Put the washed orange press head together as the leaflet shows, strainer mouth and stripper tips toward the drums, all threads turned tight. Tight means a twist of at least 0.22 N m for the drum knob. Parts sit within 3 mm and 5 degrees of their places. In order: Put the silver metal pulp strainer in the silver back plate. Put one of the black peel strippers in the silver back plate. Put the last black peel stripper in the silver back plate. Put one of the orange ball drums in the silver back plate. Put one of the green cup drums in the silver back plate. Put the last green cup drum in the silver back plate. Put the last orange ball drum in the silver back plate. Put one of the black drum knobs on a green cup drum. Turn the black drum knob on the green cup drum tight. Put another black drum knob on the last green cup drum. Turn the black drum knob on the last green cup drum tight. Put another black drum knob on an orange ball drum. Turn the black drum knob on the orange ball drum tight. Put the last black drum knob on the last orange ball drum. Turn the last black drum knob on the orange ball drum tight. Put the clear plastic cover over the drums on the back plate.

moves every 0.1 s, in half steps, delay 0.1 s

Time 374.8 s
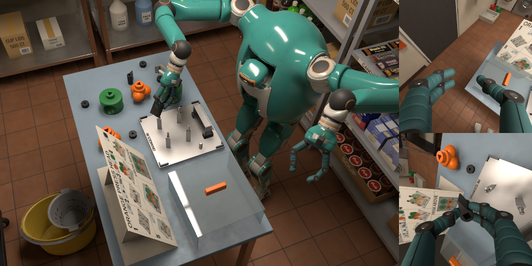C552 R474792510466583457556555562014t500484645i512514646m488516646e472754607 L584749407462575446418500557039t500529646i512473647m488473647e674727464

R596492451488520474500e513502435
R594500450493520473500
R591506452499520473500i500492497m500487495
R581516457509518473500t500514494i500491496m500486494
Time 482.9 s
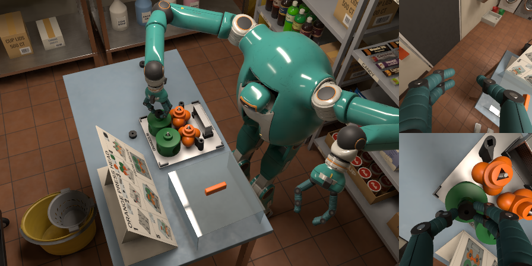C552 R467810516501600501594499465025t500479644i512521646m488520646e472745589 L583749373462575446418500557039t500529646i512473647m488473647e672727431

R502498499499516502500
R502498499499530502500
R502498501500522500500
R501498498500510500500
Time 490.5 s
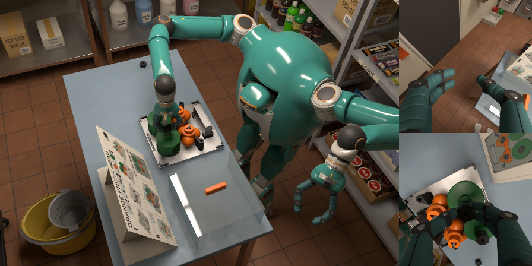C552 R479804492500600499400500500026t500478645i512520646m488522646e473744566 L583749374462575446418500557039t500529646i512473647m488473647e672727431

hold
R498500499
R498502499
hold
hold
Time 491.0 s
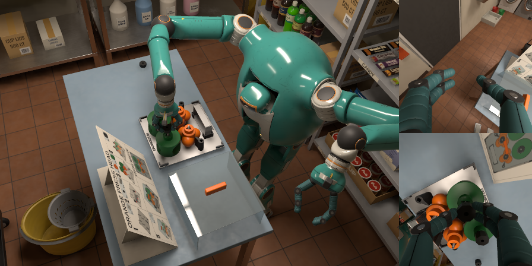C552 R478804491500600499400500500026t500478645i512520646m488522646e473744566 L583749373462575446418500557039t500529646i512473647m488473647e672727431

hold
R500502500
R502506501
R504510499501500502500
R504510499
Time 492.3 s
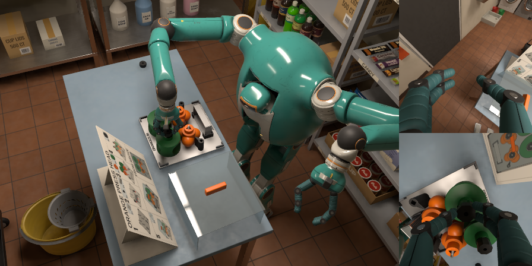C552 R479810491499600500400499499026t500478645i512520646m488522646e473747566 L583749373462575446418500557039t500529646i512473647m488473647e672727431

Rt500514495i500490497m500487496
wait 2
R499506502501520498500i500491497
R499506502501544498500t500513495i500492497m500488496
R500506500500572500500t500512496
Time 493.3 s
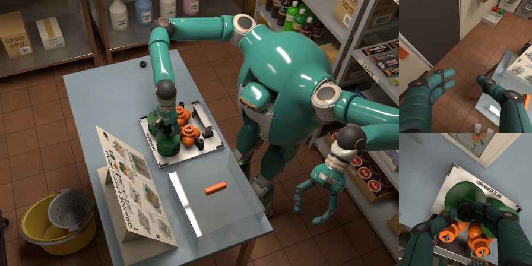C552 R478810491499600500423500563026t500478645i512520646m488522646e473745565 L583749374462575446418500557039t500529646i512473647m488473647e672727431

R502506501500610500500
R502506501500610500500
R502506501500610500500
R502506501500610500500e502490499
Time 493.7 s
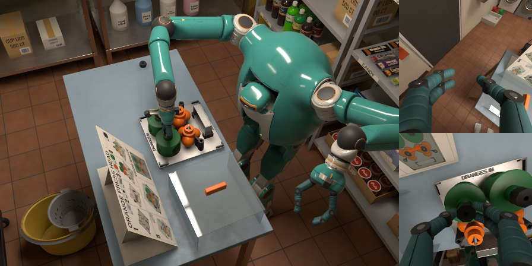C552 R478810491499600500492500600026t500478645i512520646m488522646e473744565 L583749373462575446418500557039t500529646i512473647m488473647e672727431

R502506501500610500500
R502506501500610500500
R502506499500612500500
R502506499500610500500
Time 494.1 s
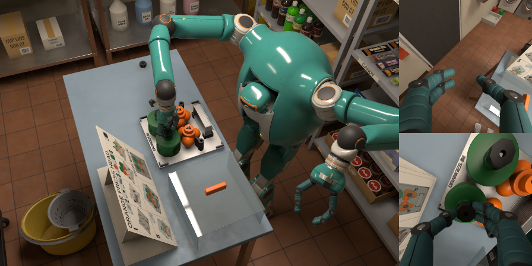C552 R478810491499600500567500574026t500478645i512520646m488522646e474742565 L583749374462575446418500557039t500529646i512473647m488473647e672727431

R502506499499610502500
R502506499499610502500e502486499
R501506498500610500500
R501506498500610500500
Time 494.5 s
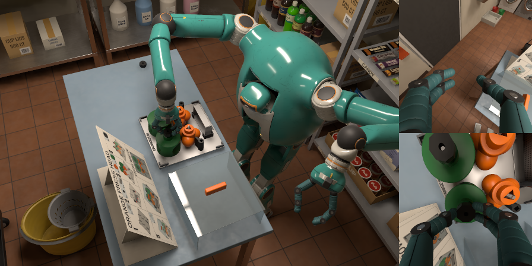C552 R478810492499600500600501503026t500478645i512520646m488522646e474740565 L583749374462575446418500557039t500529646i512473647m488473647e672727431

R501506498499610502500
R501506498499610502500
R501506498500604500500
R500506500500566500500
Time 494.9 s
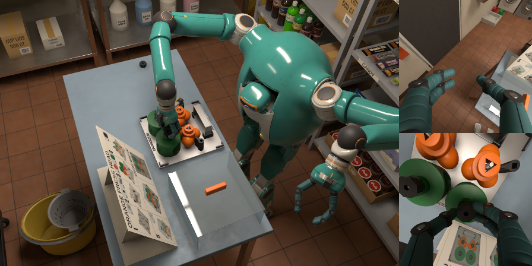C552 R478810492499600500571500430026t500478645i512520646m488522646e475738565 L583749374462575446418500557039t500529646i512473647m488473647e672727431

R498506499500524500500
hold
hold
R498500499500500500500
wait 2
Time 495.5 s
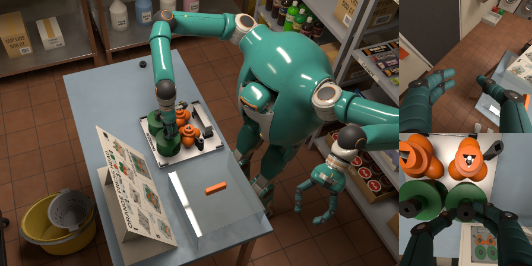C552 R479810492500600499548499412026t500478645i512520646m488522646e475737565 L583749374462575446418500557039t500529646i512473647m488473647e672727431

hold
R500500500
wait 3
R498504499500502500500t500508498i500495499m500492498
R499506498502506501500t500502500i500499500m500498500
R498506499502502501500t500499500i500501500m500501500
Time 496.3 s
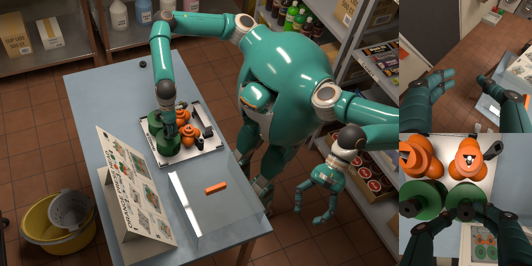C552 R479810492500600499548499412026t500478645i512520646m488522646e475737565 L583749374462575446418500557039t500529646i512473647m488473647e672727431

R498506499500496500500t500498500i500502500m500503500
R498506499500488500500t500497500i500504500m500504500
R500504500500474500500t500496500i500505500m500505500
R500500500500440500500t500496500i500506500
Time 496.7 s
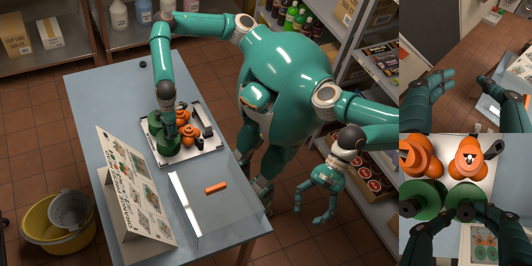C552 R478811492500600500550500413031t500475645i512522646m488525646e475737565 L583749373462575446418500557039t500529646i512473647m488473647e672727431

R500500500500408500500t500497500
R498500499501392498500
R500502500501390498500t500499500
R501500498500388500500
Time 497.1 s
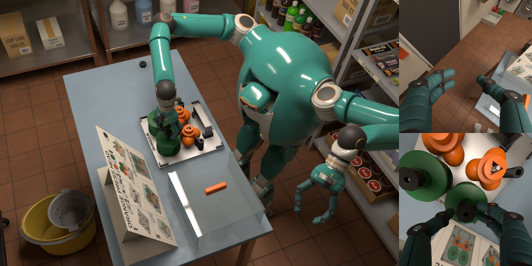C552 R478811492500600500590500457040t500471646i512528646m488528646e474740565 L583749374462575446418500557039t500529646i512473647m488473647e672727431

R501500498500388500500
R501500498500388500500
R500502500501390498500e499504498
R500502500501388498500
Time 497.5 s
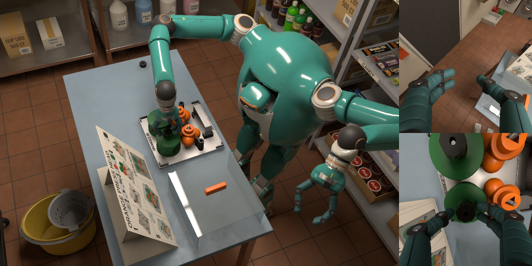C552 R478810491499600499593501538041t500471646i512528646m488528646e474742565 L583749373462575446418500557039t500529646i512473647m488473647e672727431

R501500498500388500500
R501498498500388500500
R502500501500388500500
R502502501500388500500
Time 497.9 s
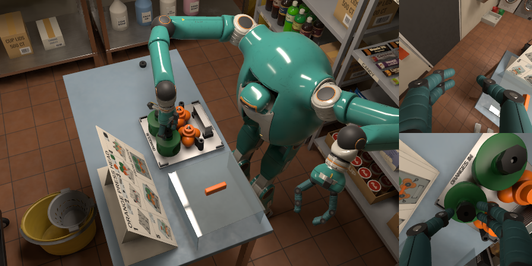C552 R478811491500600500535500594041t500471646i512528646m488528646e473744565 L583749373462575446418500557039t500529646i512473647m488473647e672727431

R500502500501390498500
R500500500501388498500
R500500500500388500500e500500500
R502500501500388500500
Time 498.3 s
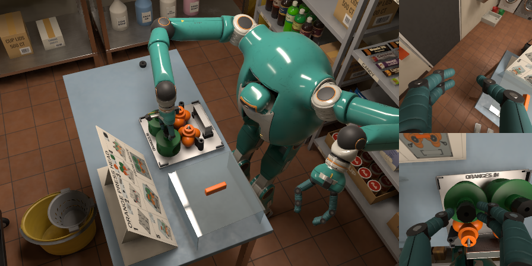C552 R479811491500600500454500589041t500471646i512528646m488528646e473746565 L583749373462575446418500557039t500529646i512473647m488473647e672727431

R502500501500388500500
R499500502501390498500
R499500502501388498500
R500502500501388498500
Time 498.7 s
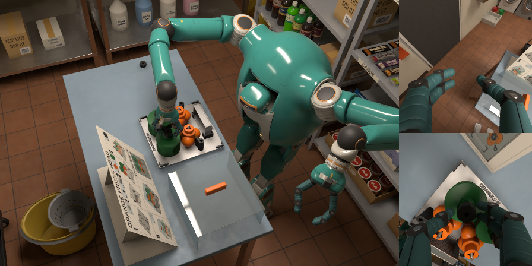C552 R479811491499600500403500526041t500471646i512528646m488528646e473747566 L583749373462575446418500557039t500529646i512473647m488473647e672727431

R500500500500388500500
R500500500500388500500
R499500502500388500500e500500500
R500500500501388498500
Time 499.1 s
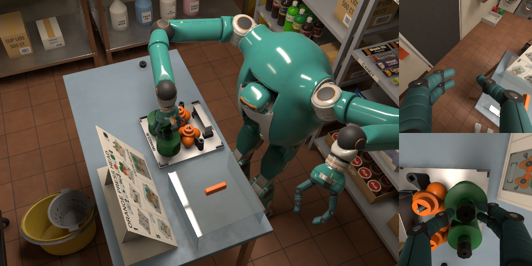C552 R479811491499600500416499446041t500471646i512528646m488528646e472749566 L583749373462575446418500557039t500529646i512473647m488473647e672727431

R500500500501396498500
R500502500500436500500
R500500500500476500500
R500500500500496500500
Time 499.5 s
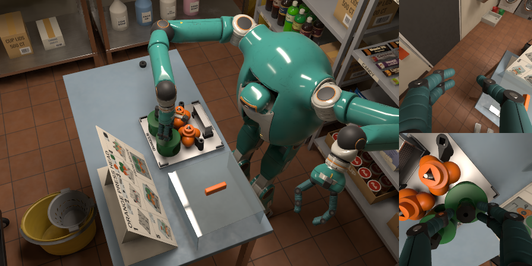C552 R479811492499600500470499405041t500471646i512528646m488528646e472750566 L583749373462575446418500557039t500529646i512473647m488473647e672727431

R500500500
Rt500504500i500497500m500496500
R500500500500504500500t500505500i500491500
R500500500500506500500t500505500m500495500
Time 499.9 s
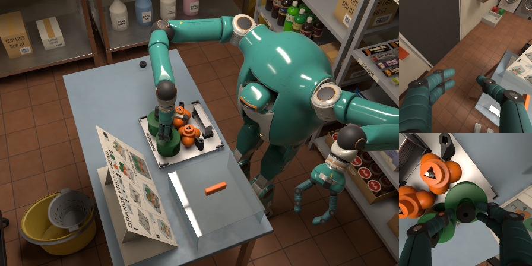C552 R479811492499600500471499404038t500472646i512527646m488527646e472750566 L583749373462575446418500557039t500529646i512473647m488473647e672727431

R500500500500506500500t500505500i500496500m500496500
R500500500500506500500t500505500i500500501m500496500
R500500500500504500500t500500499i500501500m500496500
R500500500500506500500t500503499i500497500m500498500
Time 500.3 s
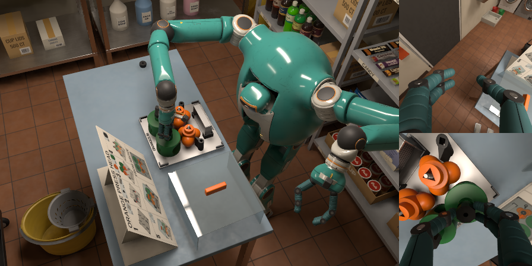C552 R479811492500600500467499406029t500476646i512522647m488523647e472750566 L583749373462575446418500557039t500529646i512473647m488473647e672727431

R500500500500520500500t500508497i500493498m500495498
R500500500500536500500t500510497i500492498m500494498
R500500500500566500500
R500500500500594500500t500509497m500494498
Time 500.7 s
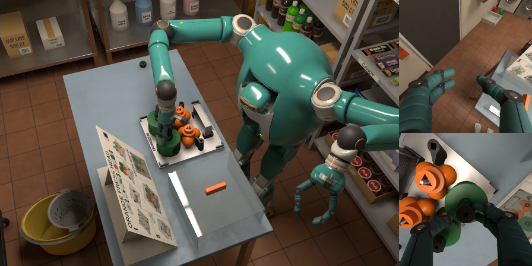C552 R479811492500600500449500414027t500477645i512521646m488522646e472750566 L583749373462575446418500557039t500529646i512473647m488473647e672727431

R500500500499606502500e502488499
R500500500499610502500t500510497i500492497
R500500500500610500500m500493498
R500500500500610500500
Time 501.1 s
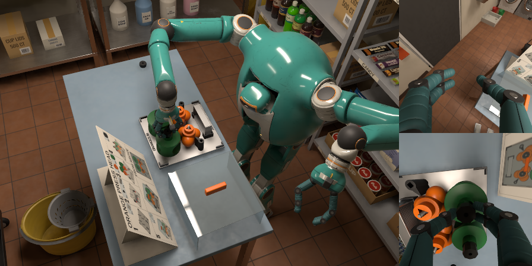C552 R479811491499600499403499476027t500478645i512521646m488522646e473748566 L583749373462575446418500557039t500529646i512473647m488473647e672727431

R500500500500610500500i500491498
R500500500500610500500t500510497
R500500500499608502500e502488499
R500500500499608502500t500511497i500491497m500492498
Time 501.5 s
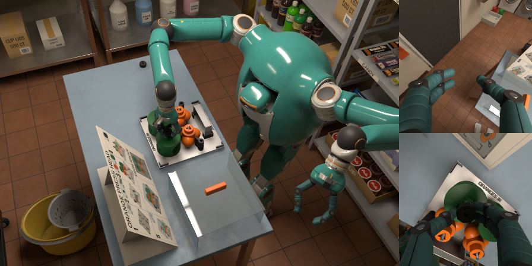C552 R479811491500600500416500554027t500478645i512521646m488522646e473747566 L583749373462575446418500557039t500529646i512473647m488473647e672727431

R500500500500610500500
R500500500500610500500i500490497
R500500500500610500500
R500500500500610500500t500512496i500489497m500491498
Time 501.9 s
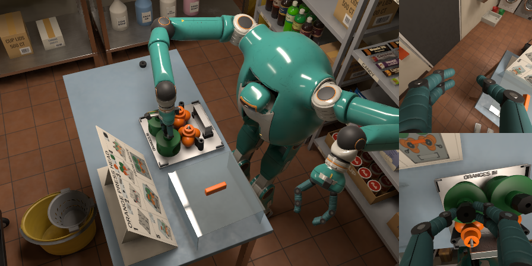C552 R478811491500600500481500598026t500478645i512521646m488522646e473746565 L583749373462575446418500557039t500529646i512473647m488473647e672727431

R502500501499610502500e503486497
R502500501499610502500
R500500500500610500500
R500500500500608500500
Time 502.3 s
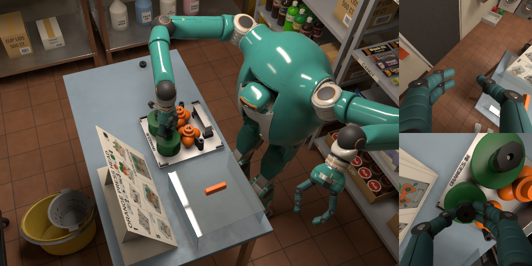C552 R478811491499600499559501581026t500478645i512521646m488521646e473743565 L583749373462575446418500557039t500529646i512473647m488473647e672727431

R500500500500608500500
R500500500500610500500
R500500500500610500500e503484497
R502500499499610502500
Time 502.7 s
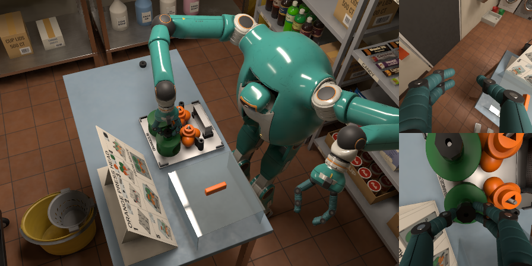C552 R478811492500600500599500513026t500478645i512521646m488522646e474742565 L583749374462575446418500557039t500529646i512473647m488473647e672727431

R501500498499610502500
R500500500500610500500
R500500500500610500500
R500500500500602500500
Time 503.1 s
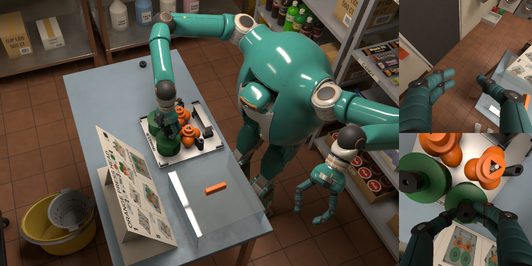C552 R478811492500600500577500436026t500478645i512520646m488521646e474739565 L583749374462575446418500557039t500529646i512473647m488473647e672727431

R500500500500564500500
R500500500500524500500
hold
hold
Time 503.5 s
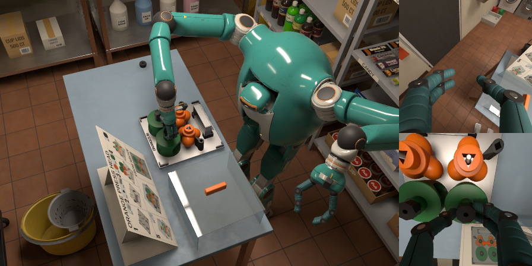C552 R478811492500600499547499412026t500478645i512520646m488521646e474738565 L583749373462575446418500557039t500529646i512473647m488473647e672727431

R500500500502500501500t500509497i500492497m500494498
R500500500502502501500t500503499i500497499m500498499
Rt500499500i500501500m500501500
R500500500500496500500t500498500i500502500m500502500
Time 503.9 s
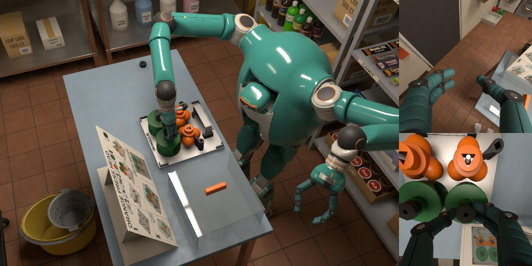C552 R479811492500600500546500411027t500477645i512521646m488522646e475738565 L583749373462575446418500557039t500529646i512473647m488473647e672727431

R498500499500488500500t500497500i500503500m500503500
R498502499500474500500t500496500i500504500m500504500
R500502500500440500500t500495500i500507500m500505500
R500500500500408500500i500505500
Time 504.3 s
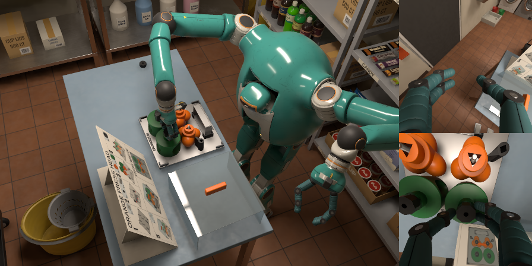C552 R478811492500600500559500420035t500473645i512525647m488525646e474739565 L583749373462575446418500557039t500529646i512473647m488473647e672727431

R500500500501392498500t500498500
R501500498501388498500e498504501
R501500498500388500500
R501498498500388500500
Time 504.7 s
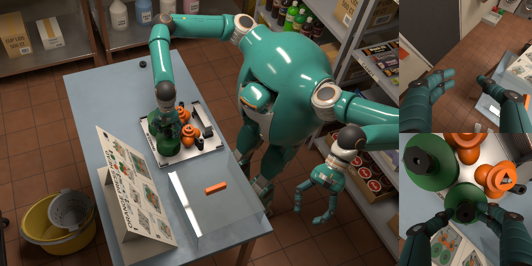C552 R478811491500600500599500486041t500470645i512529647m488528647e474741565 L583749373462575446418500557039t500529646i512473647m488473647e672727431

R500498500501390498500
R500502500501390498500
R501500498501388498500
R501500498500388500500
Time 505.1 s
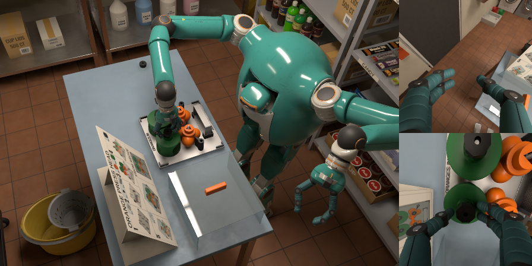C552 R478811491500600500577500564041t500470645i512529647m488529647e473743565 L583749374462575446418500557039t500529646i512473647m488473647e672727431

R500500500500388500500e499504502
R500500500501388498500
R502500501501388498500
R502502501501388498500
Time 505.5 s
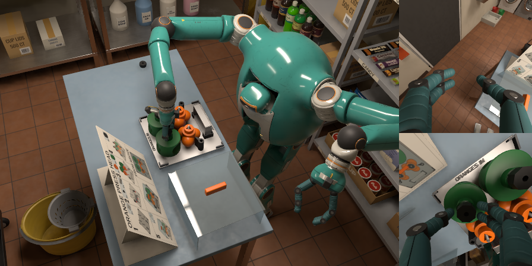C552 R478811491500600500504500600041t500470645i512529647m488529647e473744565 L583749373462575446418500557039t500529646i512473647m488473647e672727431

R500500500498388499500
R500500500498390499500 L500500500
R500500500500390500500e500500500
R502500501502388499500
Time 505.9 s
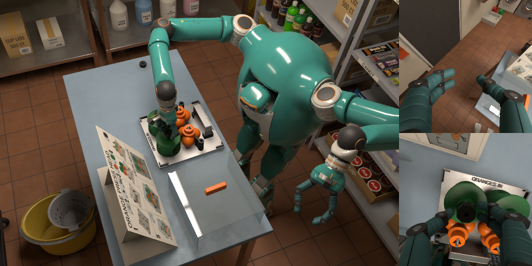C552 R479811491499600499429500571041t500470645i512529647m488529647e473747566 L583749373462575446418500557039t500529646i512473647m488473647e672727431

R502500501501388498500
R499500502501388498500
R499500502500388500500
R500500500500388500500
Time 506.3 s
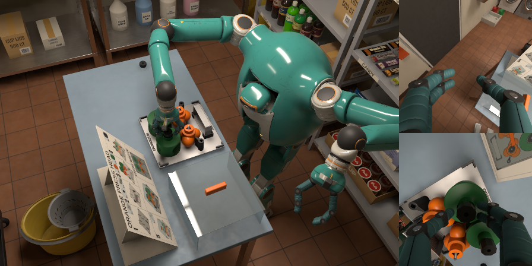C552 R479811491500600500400500495041t500470645i512529647m488529647e473748566 L583749373462575446418500557039t500529646i512473647m488473647e672727431

R500500500500388500500
R500500500501388498500
R500500500501388498500e499500502
R500500500501396498500
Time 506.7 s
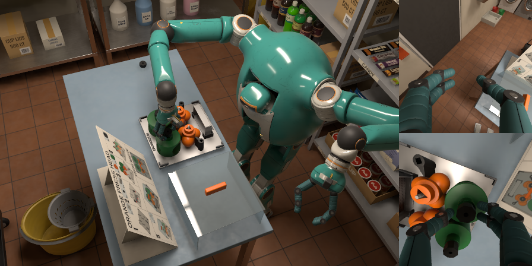C552 R479811491500600500436500423041t500470645i512529647m488529647e472750566 L583749373462575446418500557039t500529646i512473647m488473647e672727431

R500500500500434500500
hold
R500500500
hold
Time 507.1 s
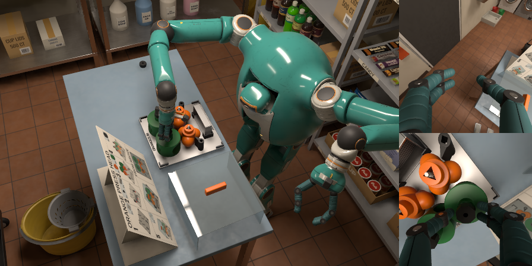C552 R479811492499600500471500404041t500470645i512529647m488529647e472750566 L583749373462575446418500557039t500529646i512473647m488473647e672727431

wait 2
R500500500500502500500t500505500i500495500m500495500
R500500500500504500500
R500500500500506500500t500505500i500495500m500495500
R500500500500506500500t500505500i500495500m500495500
